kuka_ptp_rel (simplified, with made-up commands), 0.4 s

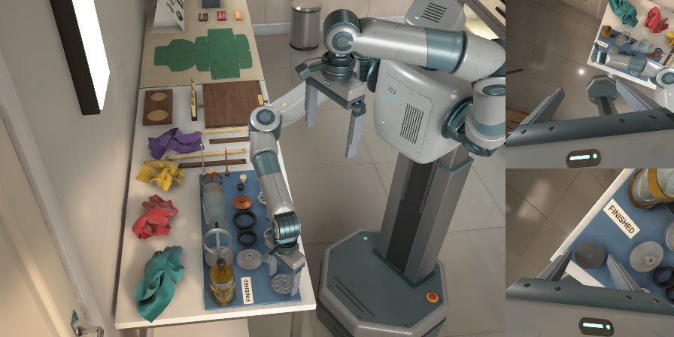R joints 81 2 -107 71 -93 71 -114, 633 63 40, 0 0 -100, 9 -100 0, 87. L joints 147 17 -126 70 -36 99 -141, 584 144 647, 0 0 -100, 0 -100 0, 128. Torso joints 732. Base. Camera 1253 802 1377, -42 -61 -67, -82 57 -1

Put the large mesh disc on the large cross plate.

R: PTP_REL {A1 -0.10, A2 0.28, A3 -0.04, A4 0.50, A5 -0.32, A6 -0.44, A7 0.29}
R: GRIP(72.3)
